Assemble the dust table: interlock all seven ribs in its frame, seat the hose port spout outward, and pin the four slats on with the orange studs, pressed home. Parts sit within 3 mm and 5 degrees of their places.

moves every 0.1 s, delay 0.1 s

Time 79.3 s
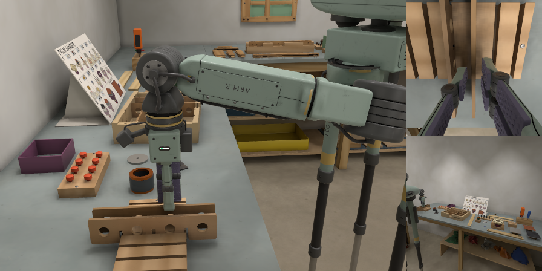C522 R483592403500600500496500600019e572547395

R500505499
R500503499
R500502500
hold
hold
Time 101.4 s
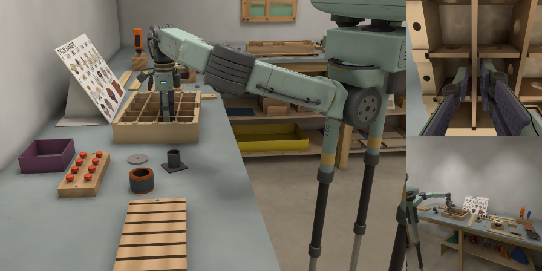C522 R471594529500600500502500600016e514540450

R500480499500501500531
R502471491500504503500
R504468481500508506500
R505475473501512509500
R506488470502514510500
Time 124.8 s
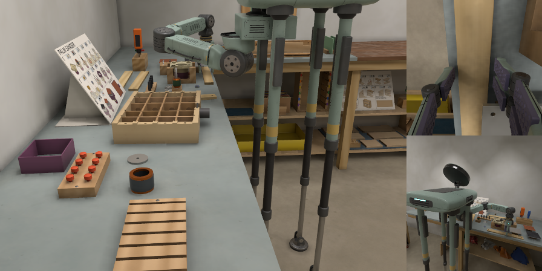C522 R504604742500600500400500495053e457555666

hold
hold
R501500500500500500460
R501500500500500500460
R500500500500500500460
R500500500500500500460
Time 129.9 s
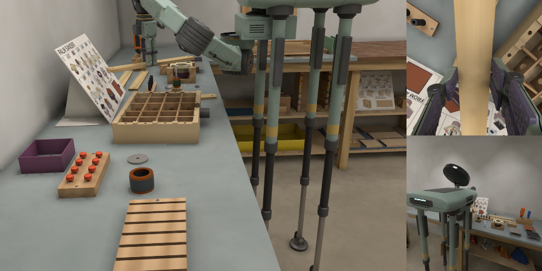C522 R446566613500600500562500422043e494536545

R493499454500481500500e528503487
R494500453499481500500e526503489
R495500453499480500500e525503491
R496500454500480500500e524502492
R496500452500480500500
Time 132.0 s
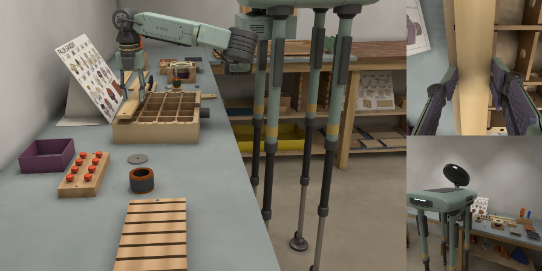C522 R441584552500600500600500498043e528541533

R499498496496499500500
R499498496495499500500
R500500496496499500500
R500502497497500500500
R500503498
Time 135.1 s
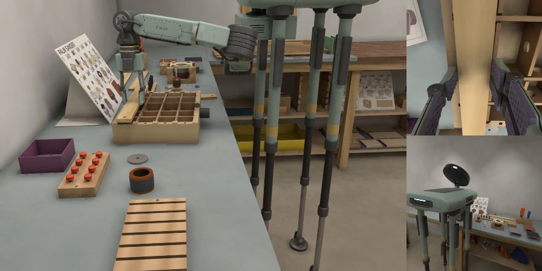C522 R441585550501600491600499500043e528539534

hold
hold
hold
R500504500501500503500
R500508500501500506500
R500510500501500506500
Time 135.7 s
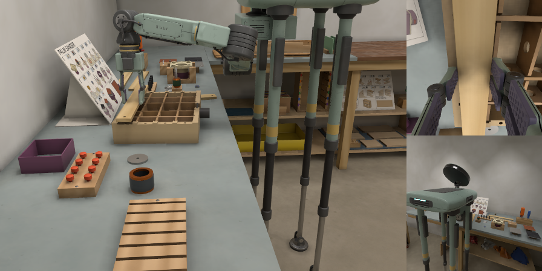C522 R441585550499600492600501500043e529540534

R500508501500500505500
R502505500
R503504500
R502505500501500497500
R501506500501500494500
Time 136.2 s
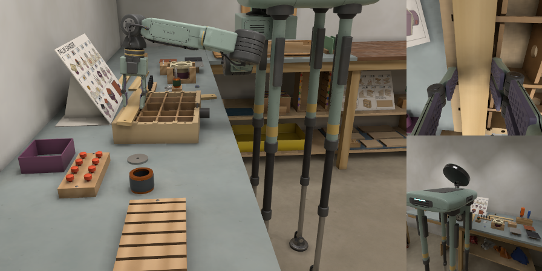C522 R442588550492599491600508499043e533543533

R500506500501499493500
R499507500500499493500
hold
hold
hold
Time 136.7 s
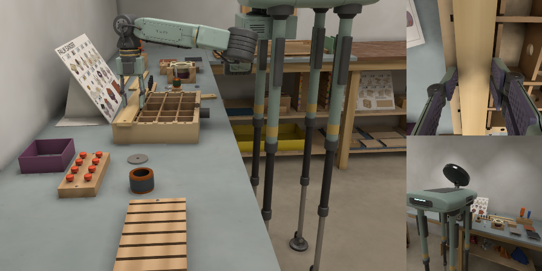C522 R441588550501600492600499499043e528541533

R500502500
R500498500
R500494500
R500491500
R501492500
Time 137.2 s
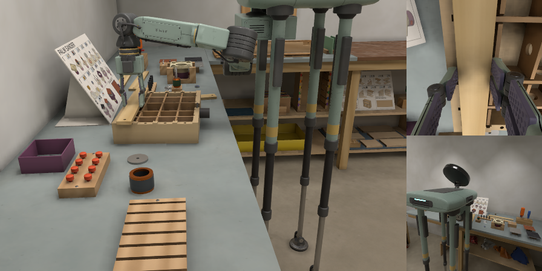C522 R441587550501600492600499500043e528540534

R500495500
R500497500
R500498500
hold
hold
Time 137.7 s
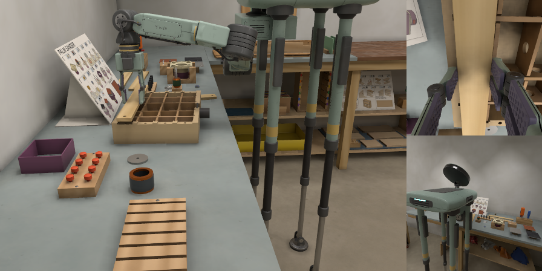C522 R441585550501600492600499500043e527539534

hold
R500504500501501503500
R501508500501501506500
R502510500501500507500
R501509500500500506500
R502505500
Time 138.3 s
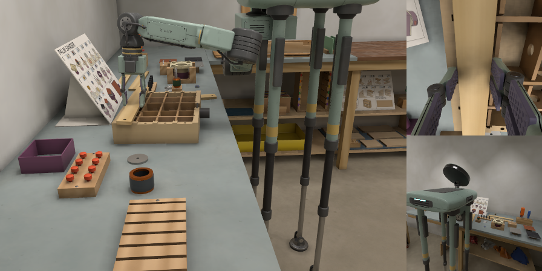C522 R442588550494600493600506499043e532542533

R503504500501500500500
R502505500501499496500
R501505500501499493500
R500506500501499493500
R499505500501499495500
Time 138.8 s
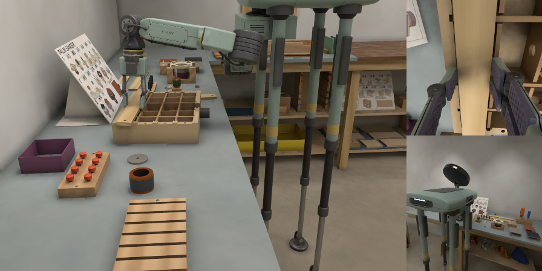C522 R442589550496600492600504498043e531542533

R500505500500499497500
hold
hold
R500500500
R500496500
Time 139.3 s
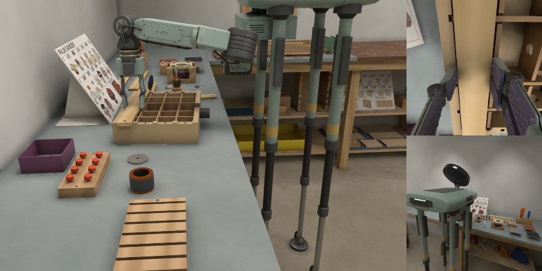C522 R442589550501600492600499499043e528541533

R500492500
R501490499
R500492500
R500495500
hold
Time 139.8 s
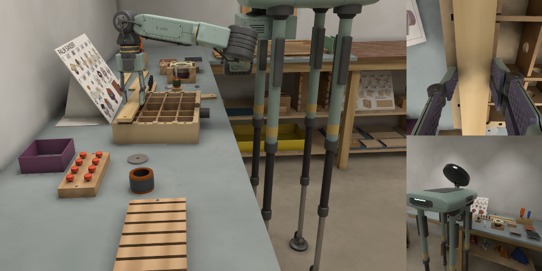C522 R442585550501600492600499499043e528540534

R500498500
hold
R499499500500501500500
hold
R500500500
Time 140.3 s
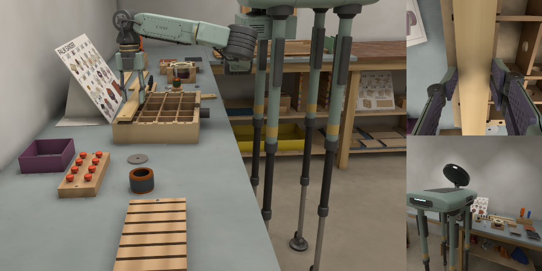C522 R441585549501600492600499499043e528539534

R500500501
R500496504
R500493508
R500496508500500501500
R500500506
R500502502
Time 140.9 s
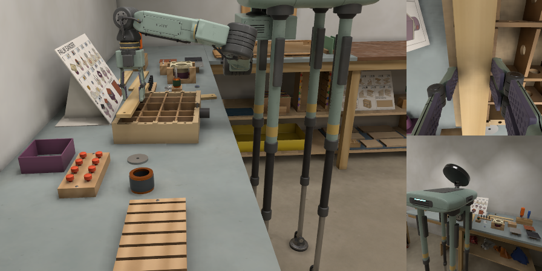C522 R441583552500600492600500499043e527538534

R500502501
hold
hold
hold
R499504499500500503500
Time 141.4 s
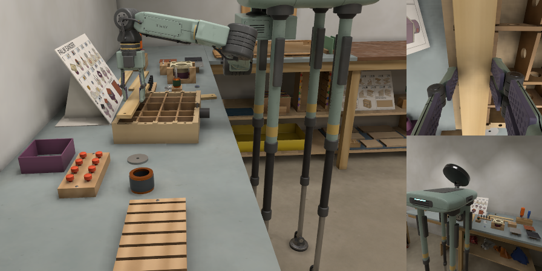C522 R441584553500600492600500499043e527539534

R499508499500500506500
R500510500500500506500
R501509500500500505500
R502505500500500503500
R503502500
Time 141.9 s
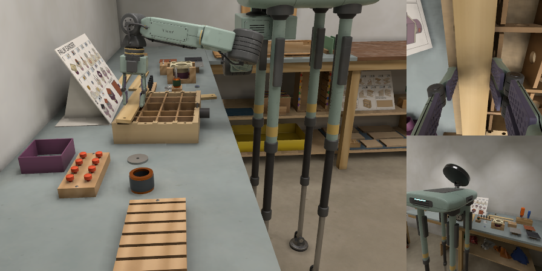C522 R441588552492599492600508499043e532542533

R501501500500500497500
R499502500500500494500
R498502500500500493500
R498502500499500495500
hold
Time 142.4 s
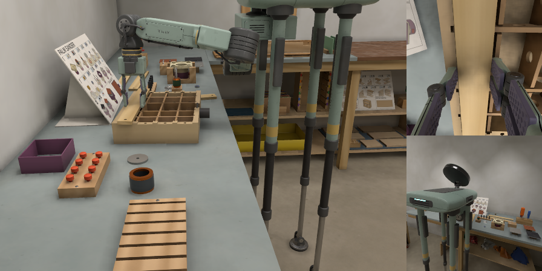C522 R441589552499600492600501499043e529541533

R499501500
hold
hold
R499501500500500500510
R500501500500500500505
R500501500
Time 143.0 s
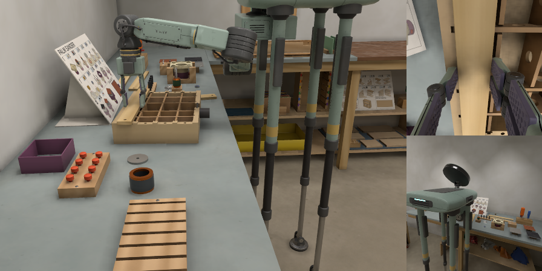C522 R441589552501600492600499498045e527541534

hold
hold
hold
R499491500
R499480503500500500505
R500472517
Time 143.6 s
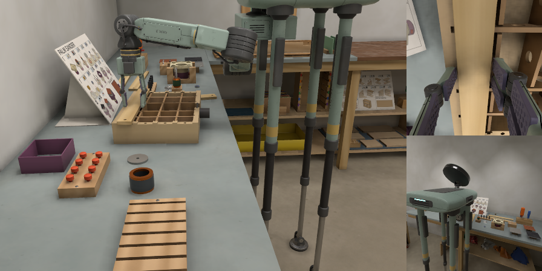C522 R441588552500600492600500498049e527541534

R500473532
R499481545500499500500e488481509
R500492551501499500500e481493506
R499498554e474503503
R499501554e471502505
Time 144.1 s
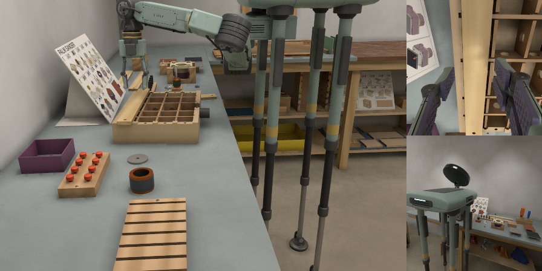C522 R441577570500600492600500499053e521533537

R498502554502499500500e471494510
R496502554
R495502554
R493502555e458502515
R492501553502500499500e456506517
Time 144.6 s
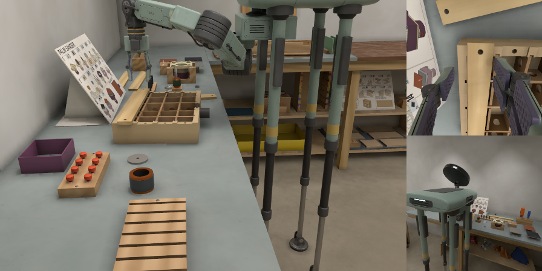C522 R439578599500600493600500500053e505530543

R490502554
R489502553501499500500e458501526
R488501554501499501500e455507528
R487502551
R486502552502500500500
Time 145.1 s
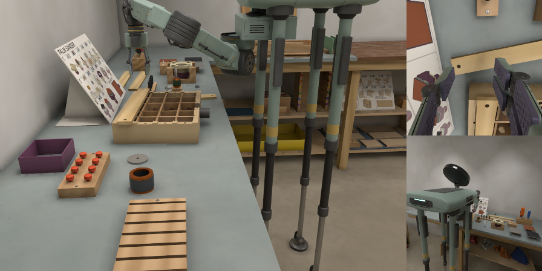C522 R434578628501600495600500501053e482532556

R485502551
R483502551501499501500e466506539
R482502552501499501500e465513541
R481502550e470510543
R479502551
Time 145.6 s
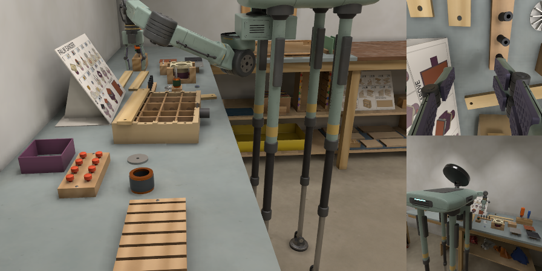C522 R426579656501600496600499502053e462533577

R479501549502499501500
R478501549
R476502549
R475502548501500501500
R474502549
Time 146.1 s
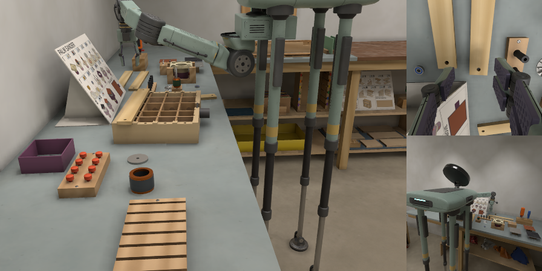C522 R415580682501600498600499503053e451535603

R475505547
R475509545502500501500
R478516538
R483522529
R490522515e500508516
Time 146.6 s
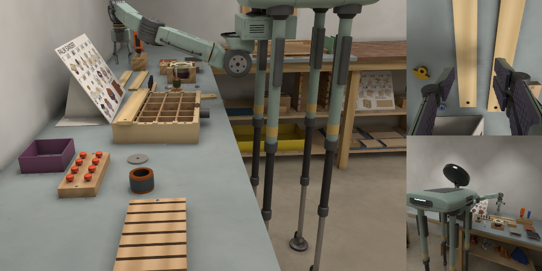C522 R402584707502600499600498504053e449541633

R495518504
R498512499
R499508499
R499504499
R500502500
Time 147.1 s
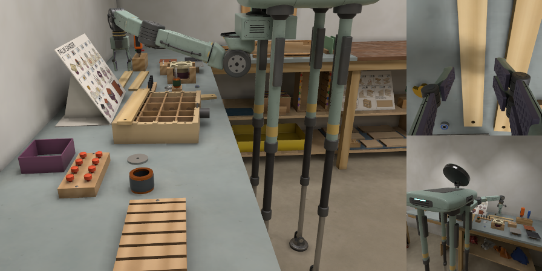C522 R400593711501600500600499503053e448544636

R500501500
R500501500500499500500
hold
hold
R499508499
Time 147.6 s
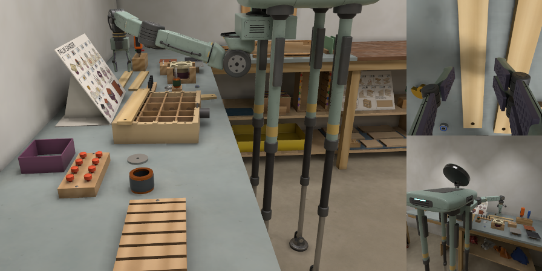C522 R400593711501600500600499504053e448544636

R499517499
R499522499
R499521499
R500516500
R500512500
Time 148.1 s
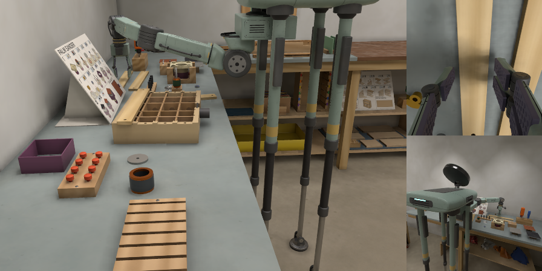C522 R399601711501600500600500504053e447548635

R500507500
R500504500
hold
R500501500
R500500500500500500460
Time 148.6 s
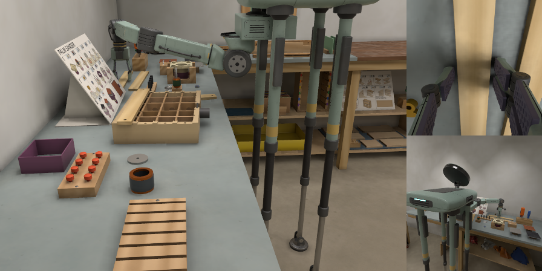C522 R399605711501600500600499504053e447550634

R500500500500500500460
R500500501500500500460
R500500501500500500460
R500500500500500500490
R500500500500500500490
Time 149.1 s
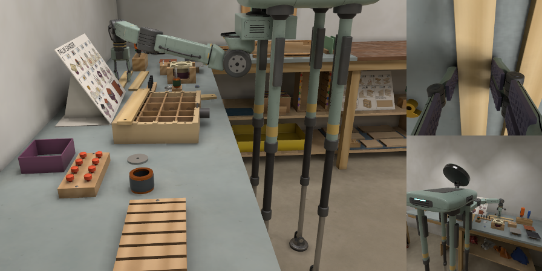C522 R399605711501600500600499504044e447550634

R500500500500500500490
hold
hold
hold
R500489500
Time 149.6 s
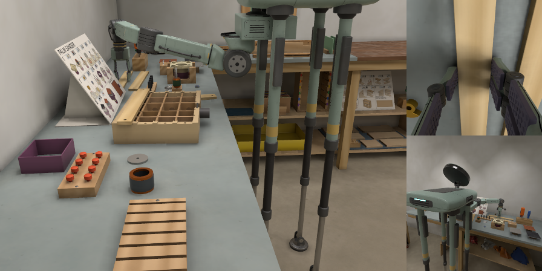C522 R399605711501600500600499504043e447550634

R500476500
R500459500
R500448499
R501444498
R503443496
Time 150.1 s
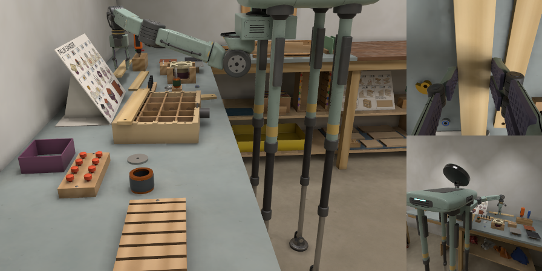C522 R399587710501600500600499504043e449543637

R508447489
R512449482
R518460472500501500500
R524470463
R528483456
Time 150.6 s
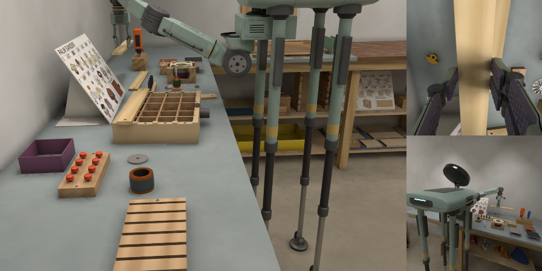C522 R406561701500600500600500503043e453530632

R530493454
R531499452
R531501451e509500443
R530500451500501499500e509508446
R528500451e512509449
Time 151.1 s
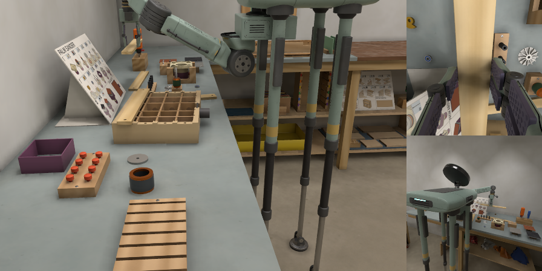C522 R422558676499600500600501503043e457524601

R526500451
R526500450
R525501450
R523501449500501499500e529504455
R522500448e533504456
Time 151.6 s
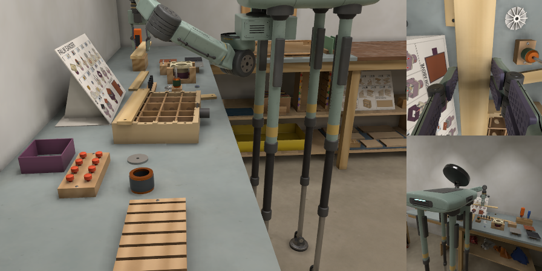C522 R436558650499600500600501502043e467528574

R521500448
R520501447
R519501445499501499500e538511463
R517500445e547502466
R516499445e551500470
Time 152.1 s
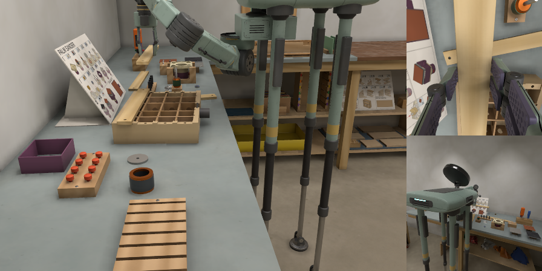C522 R446558621499600500600501500043e486533552

R514500446500500499500e551501475
R512501445e551501480
R510500445500501499500e552497485
R509499445e547500488
R507499445e543499493
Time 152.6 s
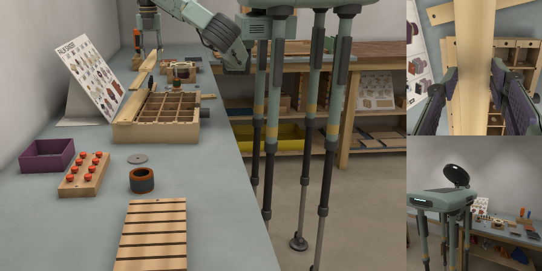C522 R453558592501600500600499499043e514533539

R505501445e538501495
R504504445499500501500e535499498
R503509445499501501500e529504497
R502520451e525506497
R502532459e523509497
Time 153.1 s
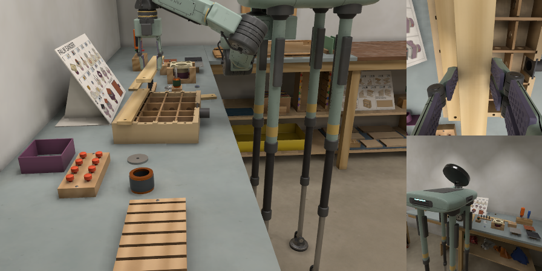C522 R456561563500600500600500498043e534534536

R502541470e518514496
R501542482e511519494
R500535492
R499523498
R500514500
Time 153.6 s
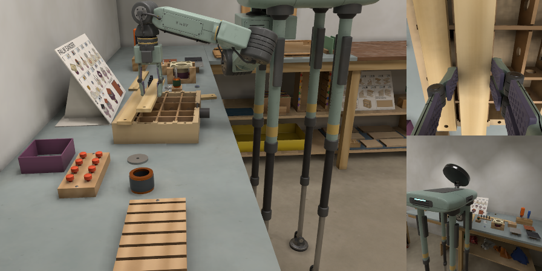C522 R457580552500600499600500498043e542541534

R500508500
R500504500
R500502500
hold
hold
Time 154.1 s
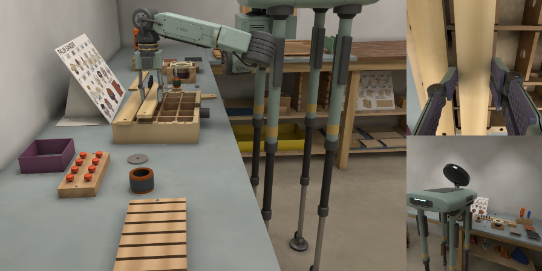C522 R457584552500600499600500498043e542544533

hold
R499499498498500500500
R499498496496500499500
R500498495496499499500
R500500496496499500500
R500502497
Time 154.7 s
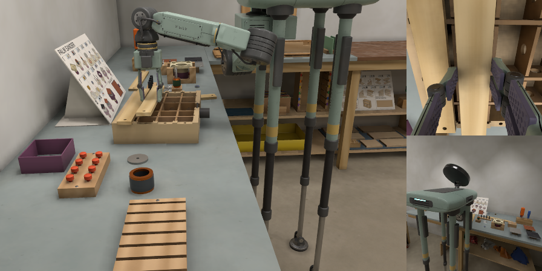C522 R456583550501600495600499499043e542542533

R500503498
R500503499
R500502500
hold
hold
R500504500499500503500
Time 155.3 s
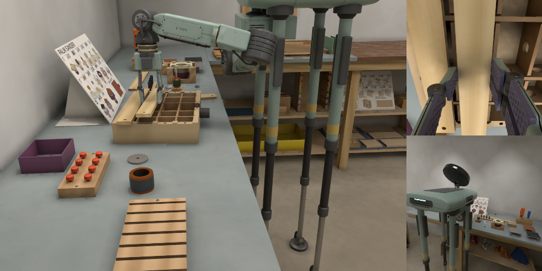C522 R456585549500600493600499499043e542543533

R500509500499500506500
R500510500499499506500
R500509500499499505500
R502506500
R503503500
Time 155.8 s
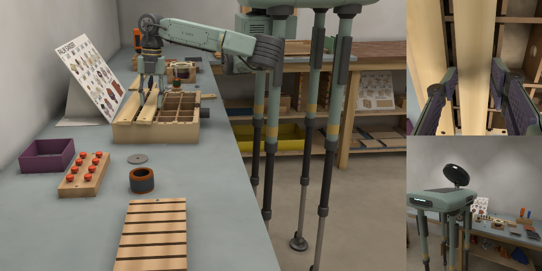C522 R456588549492600494600508500043e547547533

R502504500499500497500
R501504500499500493500
R499505500499500492500
R499506500499500494500
R499506500499500497500
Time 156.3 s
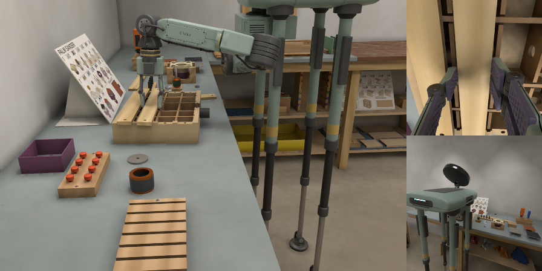C522 R456588549498600494600502499043e544545533

hold
R500506500499500499500
hold
R500505500
R500501502
R500497504
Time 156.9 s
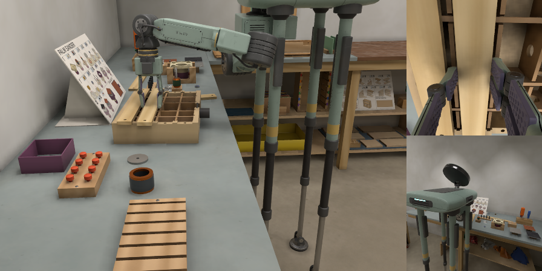C522 R456588549500600493600500499043e542544533

R500492505
R501489504499501500500
R501491503
R500494502
R500496502
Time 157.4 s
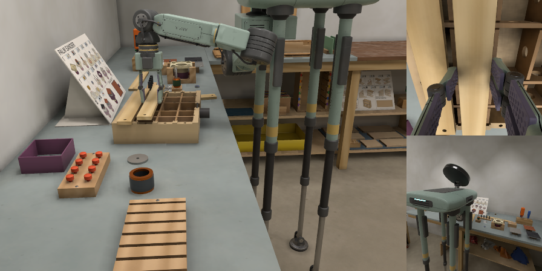C522 R456585552500600492600499499043e542542533

hold
hold
hold
R500504500500500503500
R500507500500500506500
R500509500500500506500
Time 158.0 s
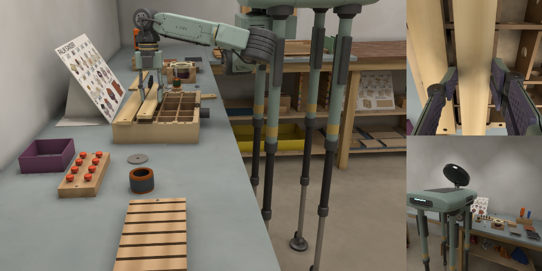C522 R456585552499600492600501499043e542542533

R500508500500500505500
R502506500
R503503500
R502501500500500497500
R500501500500500494500
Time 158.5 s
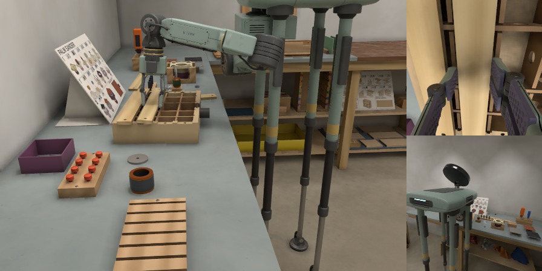C522 R457588552492599492600508499043e547546533

R499502500500500493500
R498502500500500495500
R499501500500500497500
R499501500
hold
